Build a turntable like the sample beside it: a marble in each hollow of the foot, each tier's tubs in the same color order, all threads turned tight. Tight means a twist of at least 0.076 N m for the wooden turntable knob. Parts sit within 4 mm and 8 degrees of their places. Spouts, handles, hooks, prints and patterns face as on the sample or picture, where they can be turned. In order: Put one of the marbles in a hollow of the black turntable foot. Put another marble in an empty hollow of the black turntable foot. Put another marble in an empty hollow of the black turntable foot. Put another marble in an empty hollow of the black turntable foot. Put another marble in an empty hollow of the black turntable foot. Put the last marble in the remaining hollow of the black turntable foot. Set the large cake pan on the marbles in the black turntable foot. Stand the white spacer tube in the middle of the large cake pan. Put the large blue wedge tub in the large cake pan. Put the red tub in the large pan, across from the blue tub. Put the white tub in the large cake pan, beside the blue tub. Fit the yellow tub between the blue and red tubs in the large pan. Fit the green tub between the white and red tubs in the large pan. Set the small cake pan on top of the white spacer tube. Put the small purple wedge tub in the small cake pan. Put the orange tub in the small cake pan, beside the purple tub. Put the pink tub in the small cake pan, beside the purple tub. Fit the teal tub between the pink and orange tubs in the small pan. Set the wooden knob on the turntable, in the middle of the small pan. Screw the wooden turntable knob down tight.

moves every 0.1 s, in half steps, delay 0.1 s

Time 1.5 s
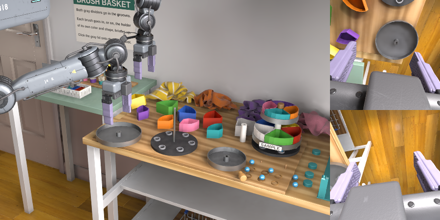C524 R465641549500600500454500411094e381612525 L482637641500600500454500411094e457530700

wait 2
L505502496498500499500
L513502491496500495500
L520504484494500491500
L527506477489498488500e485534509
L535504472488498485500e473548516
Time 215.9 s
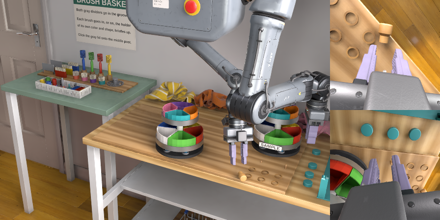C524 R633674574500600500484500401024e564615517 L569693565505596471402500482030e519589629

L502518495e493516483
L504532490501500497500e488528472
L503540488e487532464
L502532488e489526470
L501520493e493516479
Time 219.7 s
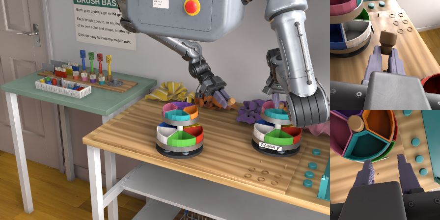C524 R614653599527593524584489447042e596607496 L567663628552547429419500441015e471583658

R473500529508464492500
R477498529510464493500 L500500500
R475498528511464495500
R472498527509464496500e504496498
R470498526509464496500e508496499
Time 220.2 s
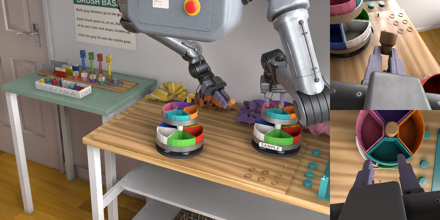C524 R606653607521589541597487477042e600605495 L567663627552547429419500441015e471583658

R471498525511464495500e503498497
R465500521512464497500
R467498520512466497500
R467498518510464498500
R464498517511464500500
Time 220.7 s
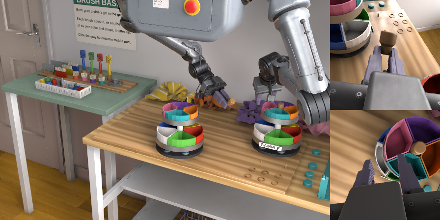C524 R598652613508583555598484510042e603604494 L567663627552547429419500441015e471583658

R463498516512464502500
R462500512512464502500
R461498510512464502500
R458498509512464502500
R458498509510464502500
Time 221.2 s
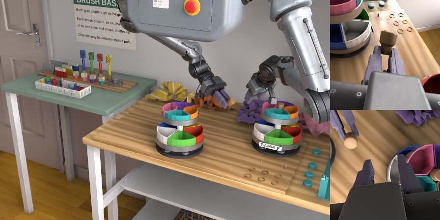C524 R586651617485576563588481544042e609603496 L567663627552547429419500441015e471583658

R457498507510464504500
R457498505511464506500
R457498501509466505500
R470498500506474504500
R480498500503484503500
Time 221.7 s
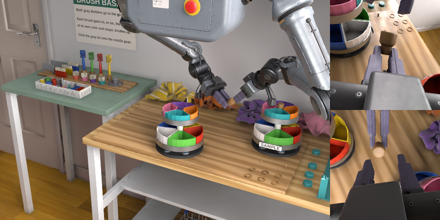C524 R575651619462570561571479568042e614603501 L567663627552547429419500441015e471583658

R489500500
hold
R500500500
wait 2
R496506506501498502500
R492514512503498501500
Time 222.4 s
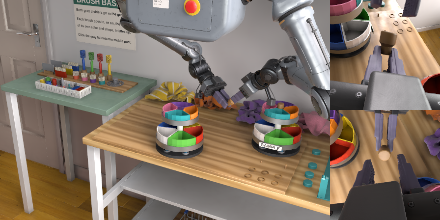C524 R573651619460569560569479570042e614603503 L567663627552547429419500441015e471583658

R485524521
R481530523501500502500
R485524521
R491516515
hold
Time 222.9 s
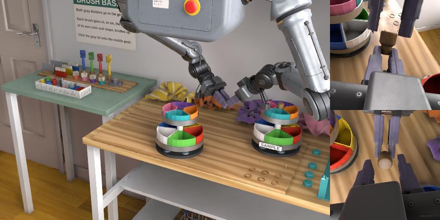C524 R569657624458568561568480570042e610607507 L567663627552547429419500441015e471583658

R498502501
R500500500500500500460
R500500500500500500460
R500500500500500500460
hold
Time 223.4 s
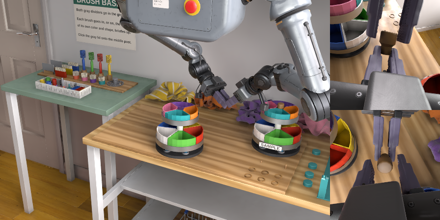C524 R569658625458568561568479570038e610607507 L567663627552547429419500441015e471583658

R500500500500500500469
hold
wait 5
L500502500500500500514
hold
hold
